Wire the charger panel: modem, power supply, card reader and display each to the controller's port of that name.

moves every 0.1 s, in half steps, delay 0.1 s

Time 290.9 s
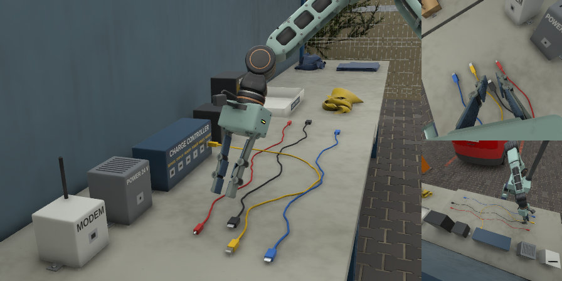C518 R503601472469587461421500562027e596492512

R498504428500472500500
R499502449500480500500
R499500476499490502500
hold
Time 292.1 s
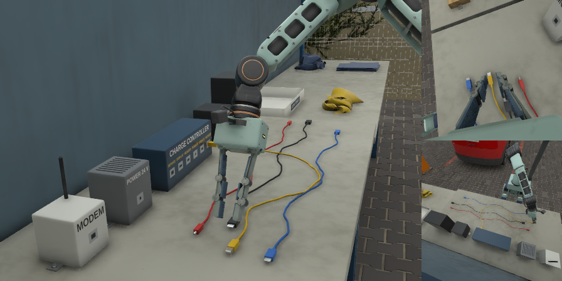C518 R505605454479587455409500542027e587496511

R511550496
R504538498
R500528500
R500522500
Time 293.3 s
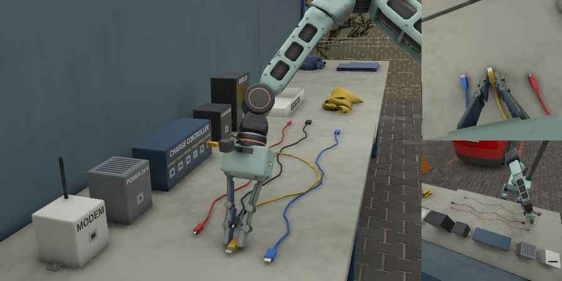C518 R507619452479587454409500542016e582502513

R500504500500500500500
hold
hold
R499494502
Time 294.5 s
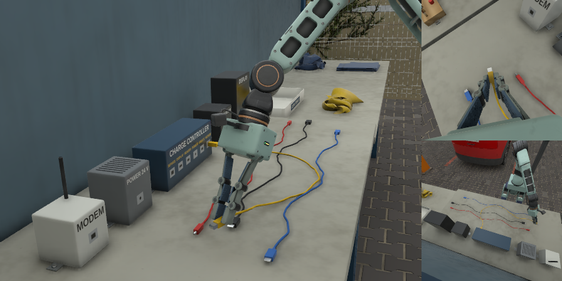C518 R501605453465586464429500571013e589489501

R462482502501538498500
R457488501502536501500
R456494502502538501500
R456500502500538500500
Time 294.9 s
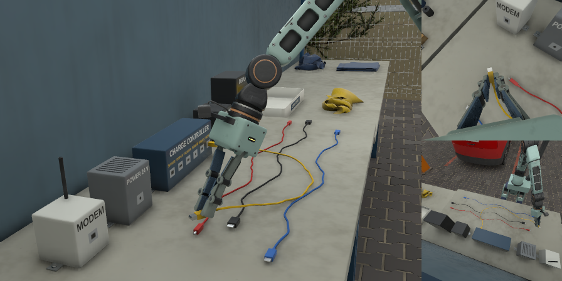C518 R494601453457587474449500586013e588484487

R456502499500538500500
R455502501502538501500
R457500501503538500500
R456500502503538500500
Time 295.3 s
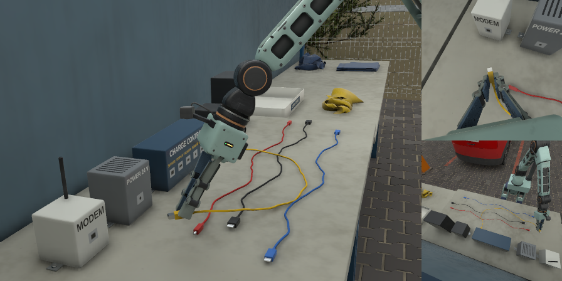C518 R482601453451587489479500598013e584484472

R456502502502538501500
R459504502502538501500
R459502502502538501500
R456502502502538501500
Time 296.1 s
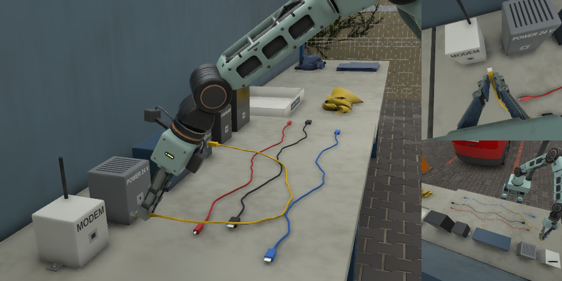C518 R463601453453587517534500594013e573497441

hold
hold
hold
R500500500
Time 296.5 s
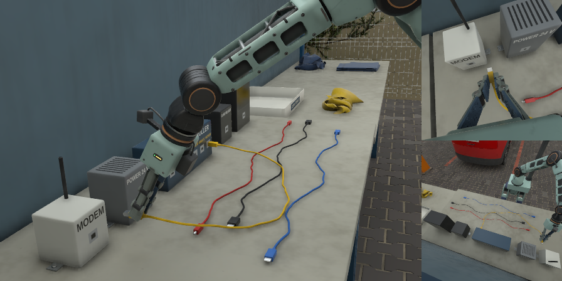C518 R461601453454586520538500592013e571501439

R494502492
R485504477
R476506464
R471508457
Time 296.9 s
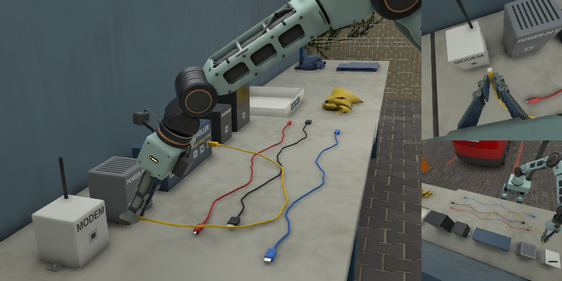C518 R458602450454587519538500592013e570502438

R468512460499500502500
R468518470
R470522483
R475522495
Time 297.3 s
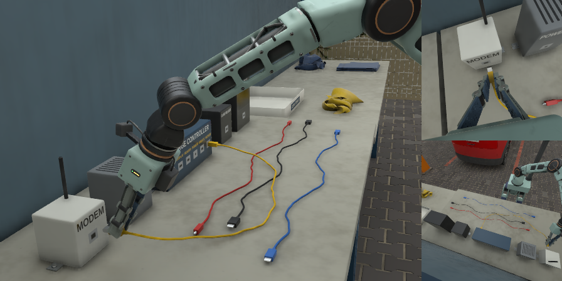C518 R452604443454586519538500592013e565510434

R480516502
R482508506
R485502508
R485498508
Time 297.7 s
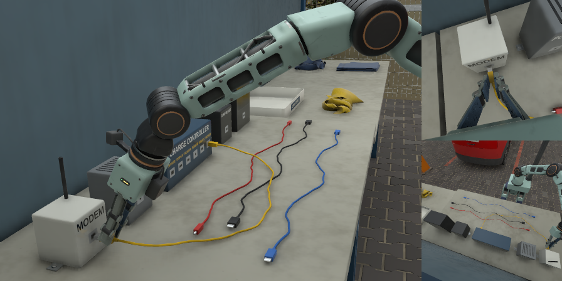C518 R447608443453586519538500592013e561515435

R485498506502502501500
R484498507
R479496509502500504500
R478496510
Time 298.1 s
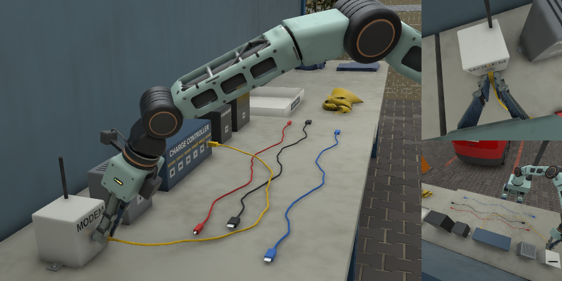C518 R445608444454587520539500592013e559518436

R474496512502500507500
R469494515502500510500
R470492514
hold
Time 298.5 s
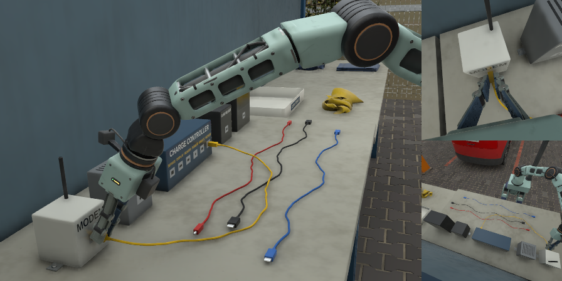C518 R443608444453586520539500592013e558520436

R478494510
R490496505500500506500
R499496502500500503500
R502498501500500500500
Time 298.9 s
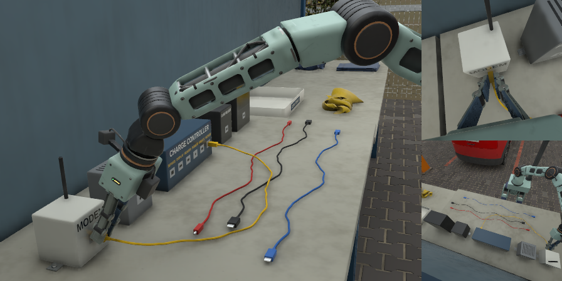C518 R443608444453586520539500592013e558519436

R504498501
hold
hold
R502500501498502499510
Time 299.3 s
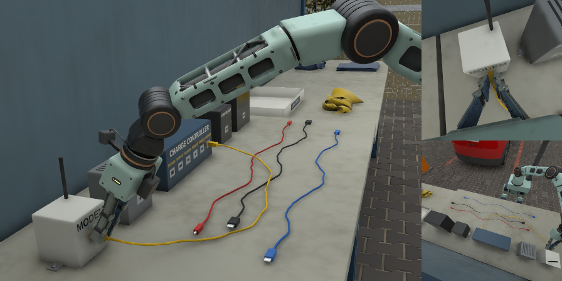C518 R443608444453586519538500592013e559518436

R499502502
R497502500500500500500
hold
R501498498
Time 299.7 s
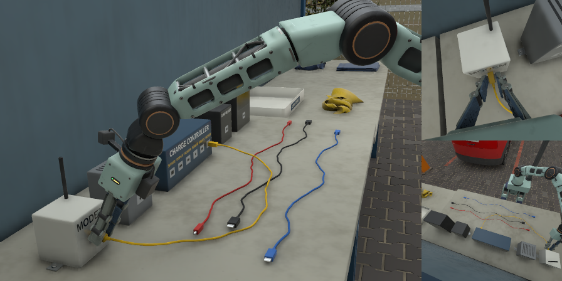C518 R443608444453586519539500592024e558519437

R503494500
R511480496
R521466494500498500500
R525458492500490500500
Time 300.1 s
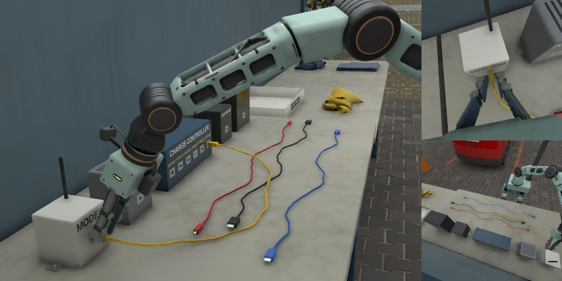C518 R444607444453586519539500592024e559517436

R524466497501482498500
R526474504501474498500
R531480510498468499500
R533486517498464499500
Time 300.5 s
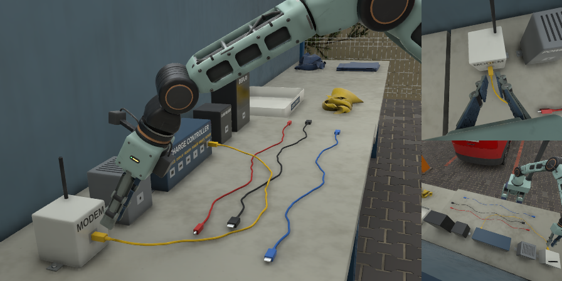C518 R451598444451586512523500597024e565507440

R532494521500464500500
R530500523500464500500
R532502524498464499500
R531504526498464499500
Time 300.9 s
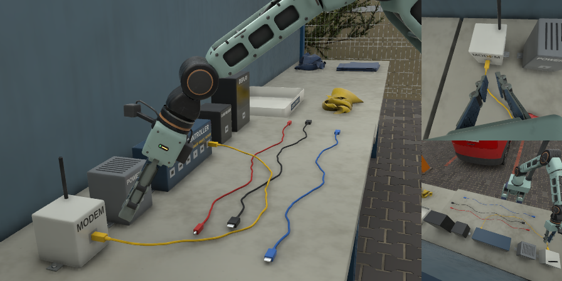C518 R458597449449586499496499600024e570497453

R528506526498464499500
R529506525498464499500
R529506525498464499500
R529504527500464500500
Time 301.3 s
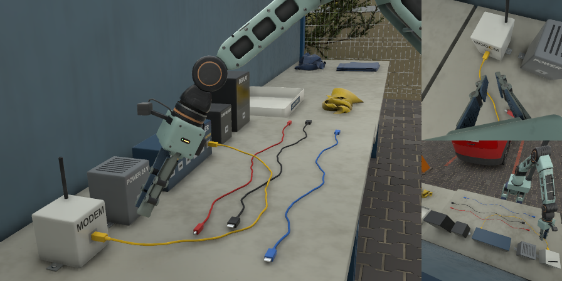C518 R464599453452586486473500596024e572493471

R529504527500464500500
R531506526498462499500
R531506526498462499500
R529506527500464500500
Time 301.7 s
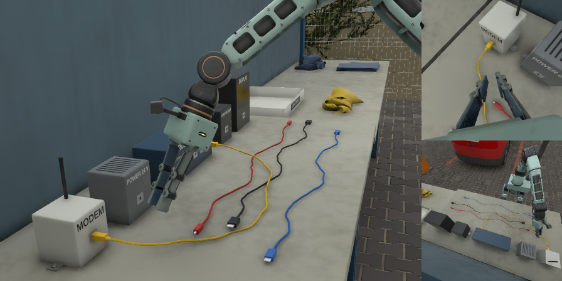C518 R471600460458587472444500583024e575495487

R531506526500464500500
R531506526498464499500
R529504527500464500500
R529506527500464500500
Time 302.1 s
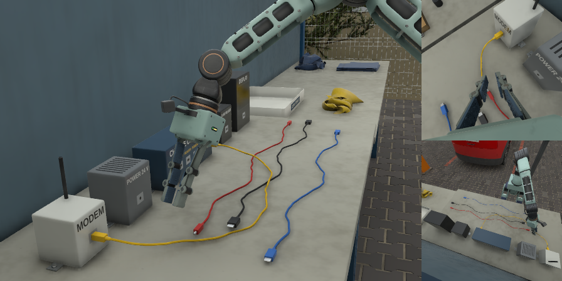C518 R477601465466587463426500567024e577498500

R531506526500464500500
R529506527498470499500
R526506522498480499500
R514504514500490500500
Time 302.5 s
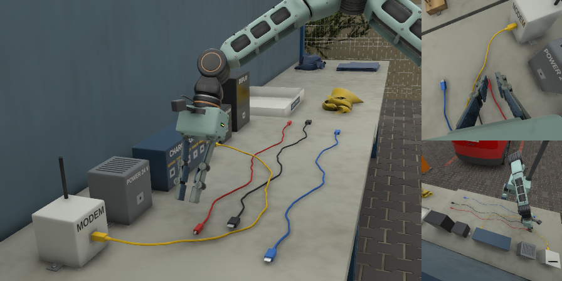C518 R484602472478587455410500545024e578503508

R506502502500496500500
hold
R500500500
R500502500
R507514495500498500500
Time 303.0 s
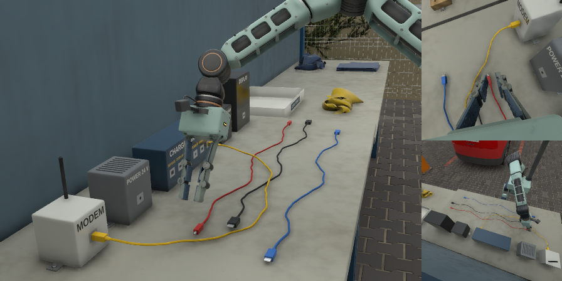C518 R486603473479587454409500541024e579504510

R515530492
R516546490500496500500
R515554492
R508548494500498500500
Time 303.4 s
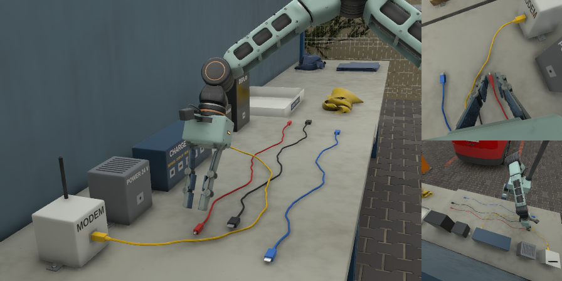C518 R488609471480587454408500540024e578505511

R503536497
R500526500
R499520502
R502510501
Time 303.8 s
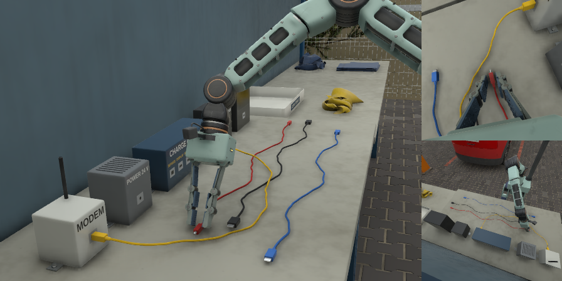C518 R489617470481587454408500539024e575509513

hold
hold
R502504501501500498490
R502504501501500498490
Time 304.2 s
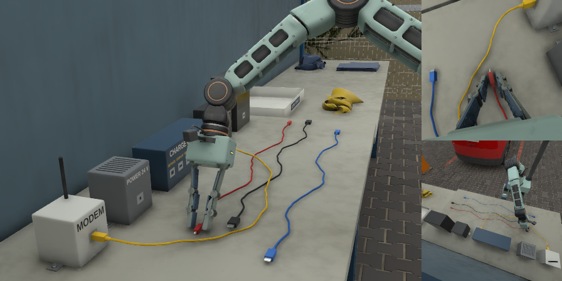C518 R489618471480586454408500539024e575510513

R502504501500500500490
R500502500500500500485
hold
R500502500
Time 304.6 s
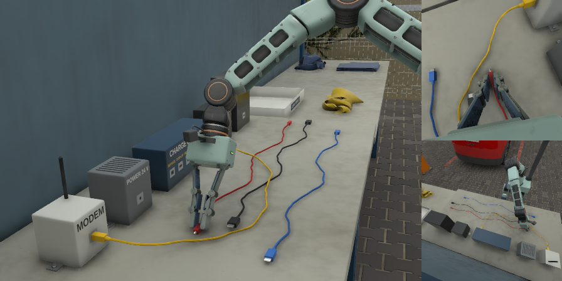C518 R489619471480587454408500539012e575510513

hold
hold
R500496500
R500482500500502500500
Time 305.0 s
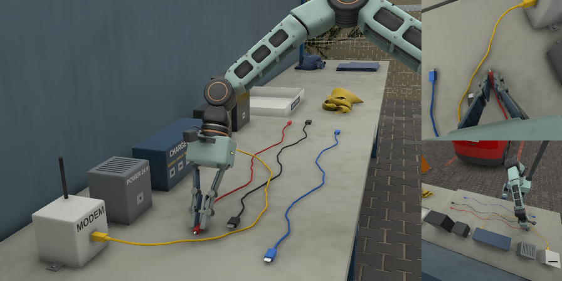C518 R489619471480587454408500539010e575510513

R499472502500510500500
R498470506500522500500
R496474507500530500500
R495474506500534500500
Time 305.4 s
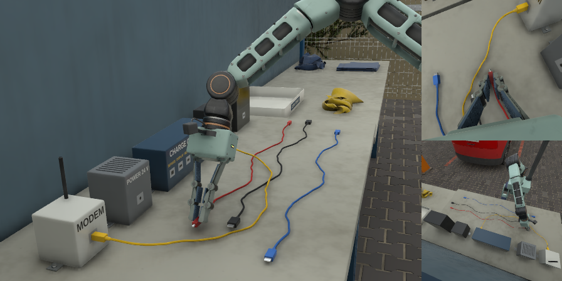C518 R489614471477587456412500547010e578505511

R495476506500534500500
R494476508500534500500
R494478513500534500500
R494478513500536500500
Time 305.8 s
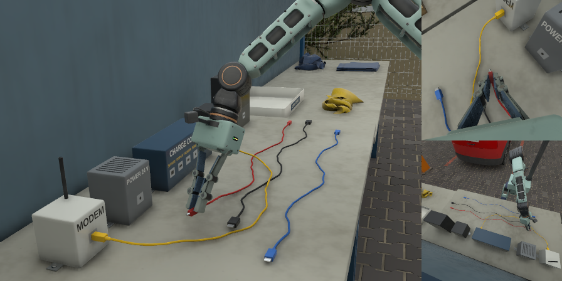C518 R488608473466587464427500568010e582497506

R493480515500536500500
R490482515501534498500
R491484516501534498500
R490486518500534500500
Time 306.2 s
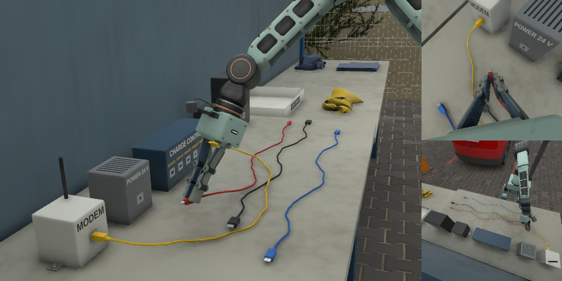C518 R486604476457587474448500585010e585490498

R490488521500534500500
R488492524501536498500
R488494524501536498500
R488496524502534501500
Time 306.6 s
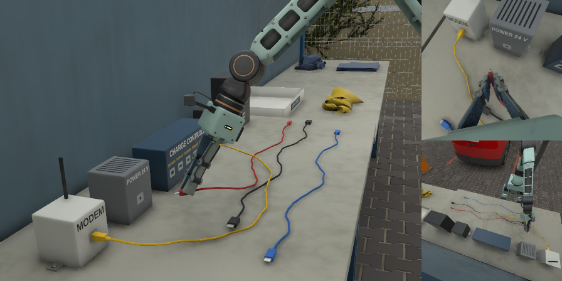C518 R484601480452587484469500595010e586486489

R488498527502534501500
R489500525501536498500
R488502524501536498500
R489502522502534501500
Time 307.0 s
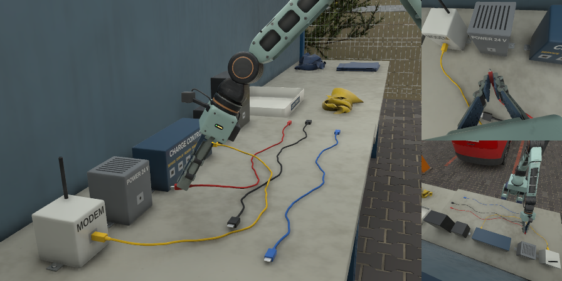C518 R481601486450587499499500600010e584485478

R491502523502534501500
R489502525501536498500
R488502524501532498500
R488502524502526501500
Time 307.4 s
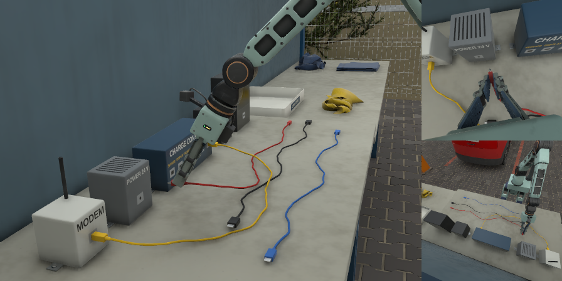C518 R479601491451586511522500598010e580487466

R492500519502518501500
R498500509
hold
hold
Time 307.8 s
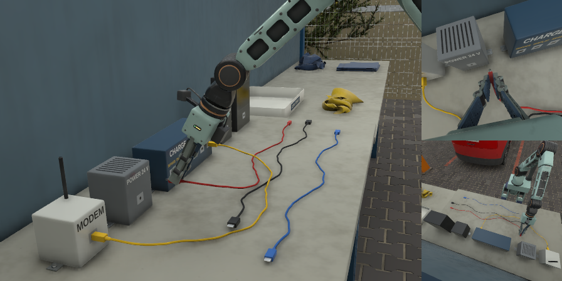C518 R477601495454586519538500592010e577489461

hold
R489504485
R479506469
R472510458
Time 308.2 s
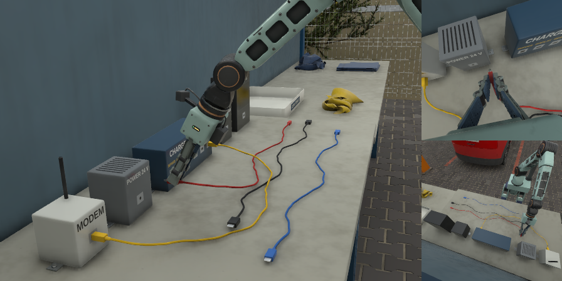C518 R475601493454586519538500592010e576490460

R470510459
R469516466499502502500
R470522477
R474522491
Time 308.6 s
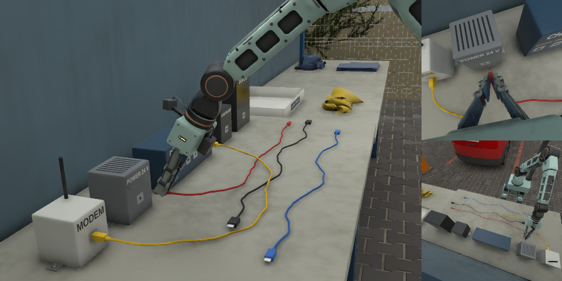C518 R469604485454586520539500592010e572494454

R479520498
R483514504
R485504506
R485498506
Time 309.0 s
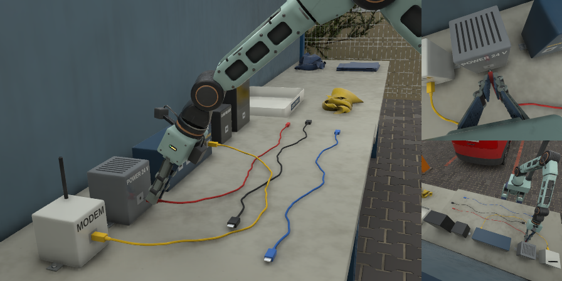C518 R464608485454586520539500592010e568499454

R485498506
R485500508502500501500
R484498510
R478496510502500504500
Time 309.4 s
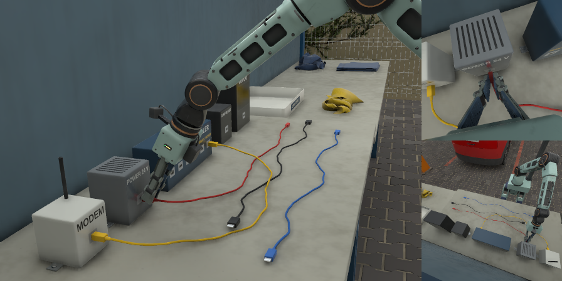C518 R462608486454587519539500592010e566501455

R474496512502500507500
R470494514502500510500
R473494514502500510500
R470492514
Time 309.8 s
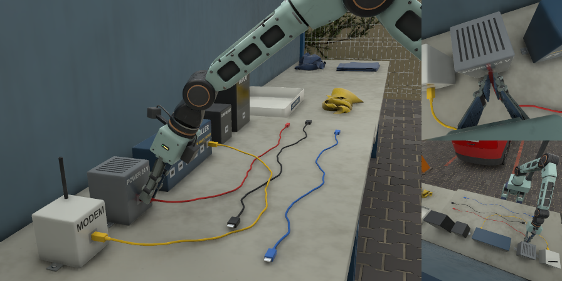C518 R460608486454586520539500592010e565502455

R471492512504500508500
R484494507503500505500
R495496503500500503500
R502498501499500502500
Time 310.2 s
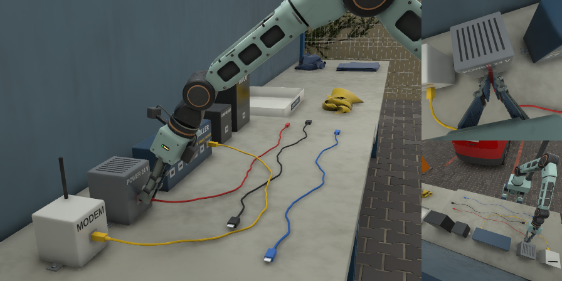C518 R460608486454586520539500592010e565502455

R504498501
R506498500
hold
hold
